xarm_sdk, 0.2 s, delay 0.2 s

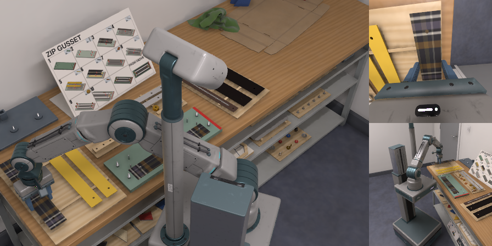R -109 603 61, 0 1 -100, -88 48 1, 57. Base. Camera -816 -141 1379, 65 23 -72, 34 -94 0
arm.set_servo_cartesian([-108.9, 603.1, 61.0, 179.6, 0.6, -118.8])
arm.set_gripper_position(441)
base.move(0.0, 0.0, 0.0)

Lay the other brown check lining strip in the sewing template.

arm.set_servo_cartesian([-43.7, 562.8, 76.2, 179.7, 0.7, -133.1])
arm.set_gripper_position(395)
